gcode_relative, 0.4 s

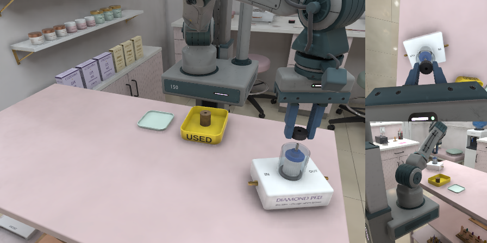R 580 400 159, 0 0 -100, 31 -95 0, 29. Base. Camera 1031 366 445, -76 -36 -54, -40 92 -4

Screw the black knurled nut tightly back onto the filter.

G91 G1 X1.3 Y2.3 Z-3.1 A-0.2 B0.1 C7.5 S18.9
